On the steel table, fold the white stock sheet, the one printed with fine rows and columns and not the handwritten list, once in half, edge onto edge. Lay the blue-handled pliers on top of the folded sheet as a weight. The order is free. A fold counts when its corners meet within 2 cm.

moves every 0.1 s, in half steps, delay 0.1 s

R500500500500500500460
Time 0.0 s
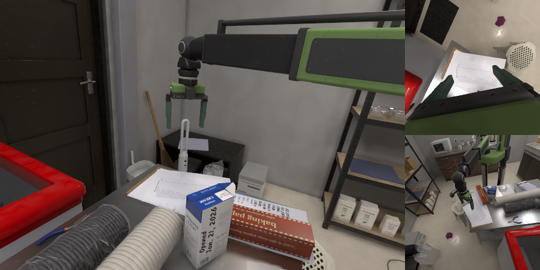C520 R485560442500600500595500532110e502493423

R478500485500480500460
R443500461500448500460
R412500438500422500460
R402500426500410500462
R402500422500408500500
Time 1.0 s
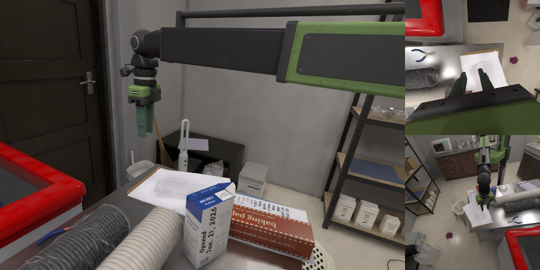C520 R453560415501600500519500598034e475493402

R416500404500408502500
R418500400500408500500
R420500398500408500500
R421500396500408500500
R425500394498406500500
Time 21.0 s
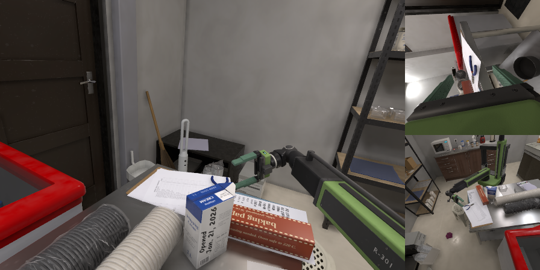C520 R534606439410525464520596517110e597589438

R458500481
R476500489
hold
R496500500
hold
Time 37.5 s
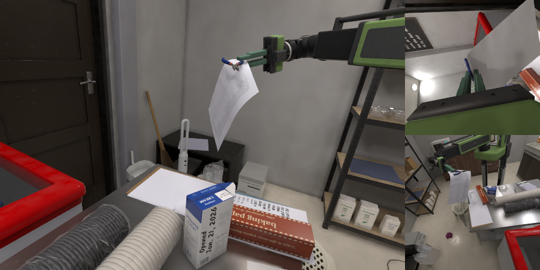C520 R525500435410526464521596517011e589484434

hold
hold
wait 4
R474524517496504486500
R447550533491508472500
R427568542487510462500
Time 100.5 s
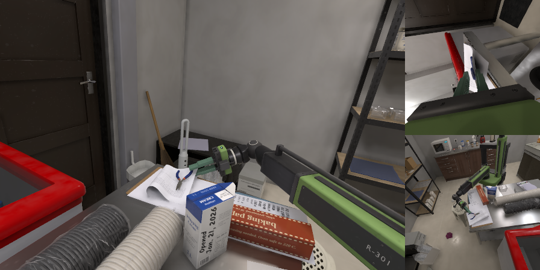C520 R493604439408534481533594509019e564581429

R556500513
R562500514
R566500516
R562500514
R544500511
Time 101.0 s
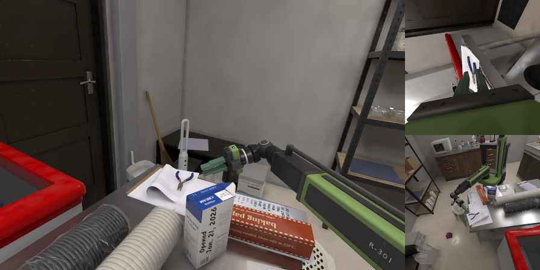C520 R506604442408534481532594509019e575581431

hold
hold
hold
hold
R500494500
R500482500e500482498
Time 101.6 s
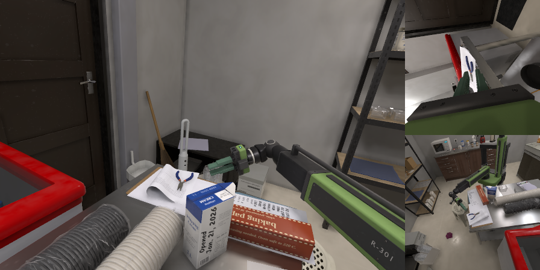C520 R511604444408534481533594509019e579581432

R500466500e500466498
R500450500e500456498
R500438500e502448498
R500432500e504446500
R500434500e502446500
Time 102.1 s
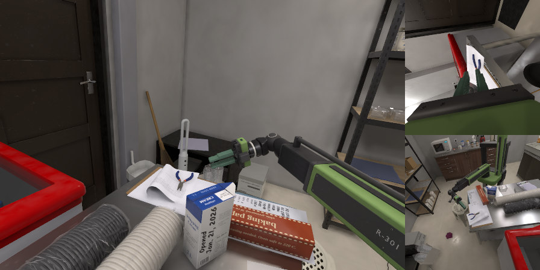C520 R511595444407533481532594508019e579574432

R500438500e502446500
R500440500e500446498
R500442500e500446498
R500442500e500446498
R500440500e500446500
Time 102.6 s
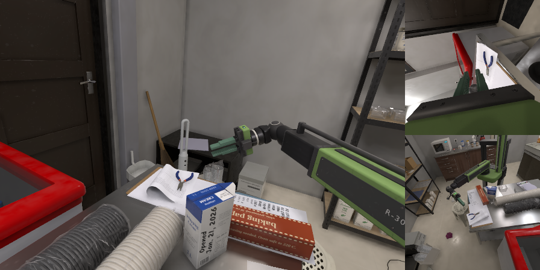C520 R511582443407532481531595508019e580561432

R500440500e500446500
R500440500e500446500
R500444500e500446500
R500452500e498446498
R500466500e498458498
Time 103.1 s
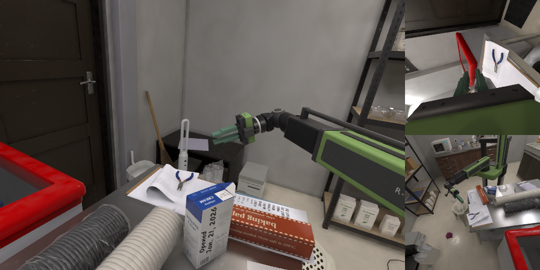C520 R511569443407532481531595508019e580549432

R500482500
hold
hold
R468524487524492493540
R435548472548484487540
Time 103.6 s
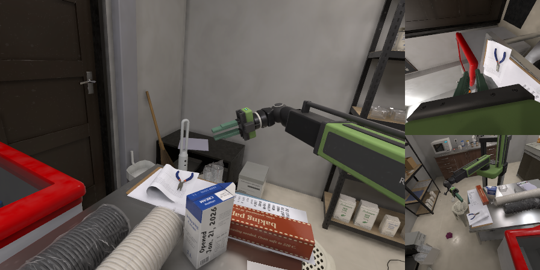C520 R511566443408534481533594509019e579544432

R413564462566476482540
R415566464568476480540
R419564470568476480540
R423560472567476478540
R425554476570476480528
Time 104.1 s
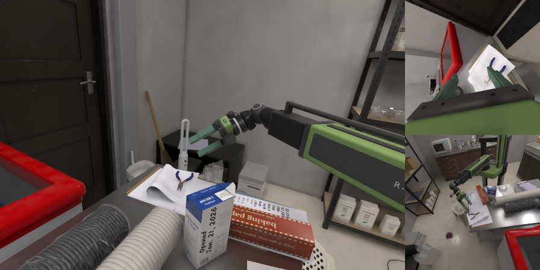C520 R493580436417554487538573557089e561544423

R427546480570476480500
R430540482568476480500
R432534484568476480500
R436526484568476480500
R438520484563478478500
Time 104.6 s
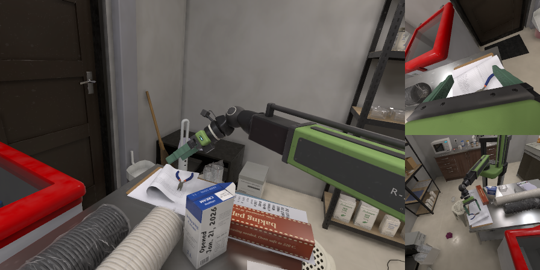C520 R477589431427568505531526592110e542544409

R446532491541484473500
R456548501515492466500
R466558509497498460500
R470556509489500460500
R476550505489500460500
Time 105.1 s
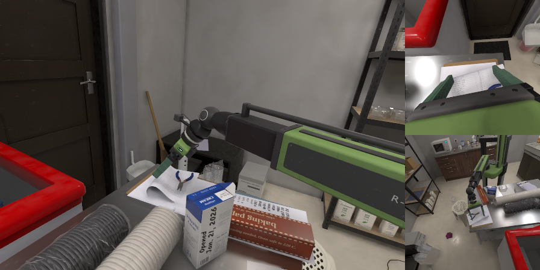C520 R466598431444582514524499597110e522544402

R482546504489500460500
R488540502489500460500
R492534502489500460500
R496528502491500462500
R496522500491500462500
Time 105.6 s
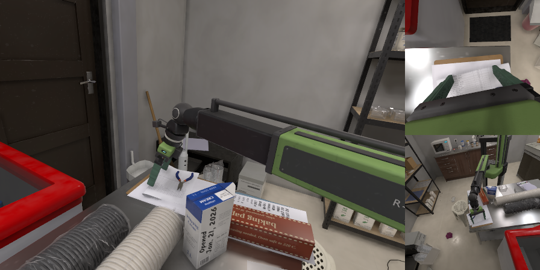C520 R462608431471596506523500597110e502544409

R498516500491500458500
R500512500489500456500
R500506500491500468500
R500502502496500488500
R500496500504500516500
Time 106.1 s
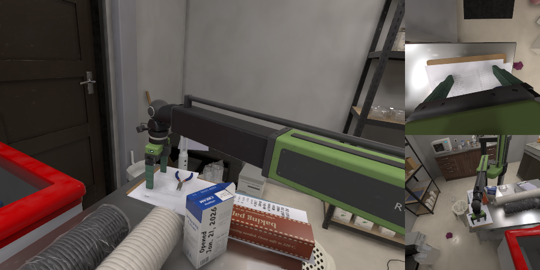C520 R462611431499600500524500597109e482544415

R500490500509500540500
R500478500513500556500
R502462500516500564500
R500442500518500570500
R500420500520500574500
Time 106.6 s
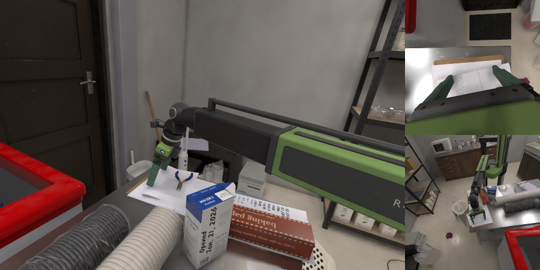C520 R462606431466594508523500597110e499543410

R500402500518500576500
R500392500518500572500
R500398502515502560500
R500416502511502546500
R500446502507500528500
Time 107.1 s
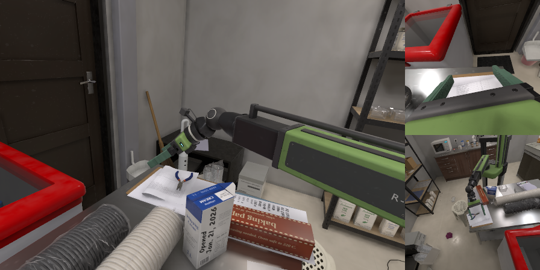C520 R462586431425563519524500597110e527543400

hold
hold
R498496500500500502500
hold
hold
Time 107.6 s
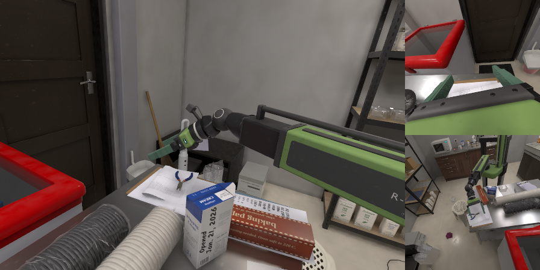C520 R462581431419556520524500597110e532543399

hold
hold
hold
hold
hold
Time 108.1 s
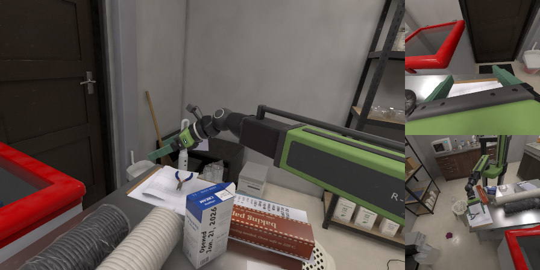C520 R462581431419556520524500597110e532543399

hold
hold
hold
hold
hold
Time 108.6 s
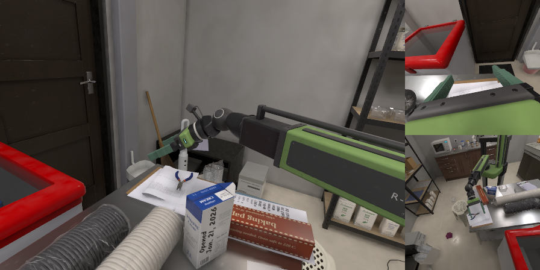C520 R462581431419556520524500597110e532543399

done
